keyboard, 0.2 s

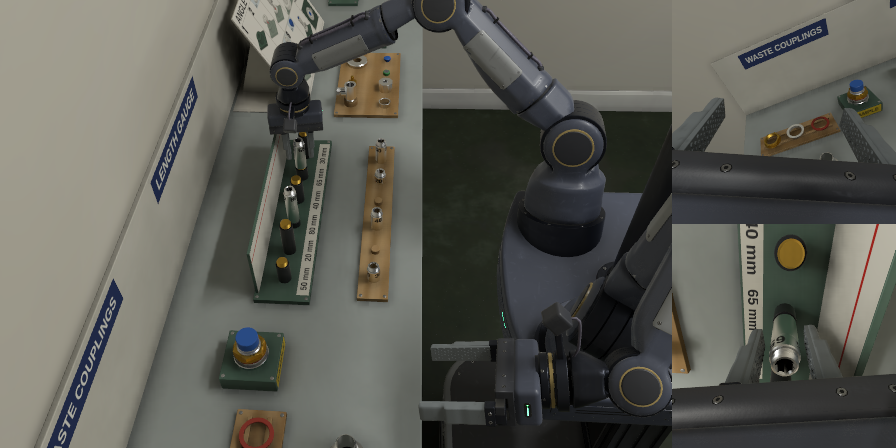R -128 959 1080, 0 100 0, -100 0 -6, 37. L 84 726 395, -97 21 15, 22 43 88, 110. Base. Camera 1047, -4 74 67, 100 5 0

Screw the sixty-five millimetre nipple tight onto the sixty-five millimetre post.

R> q24
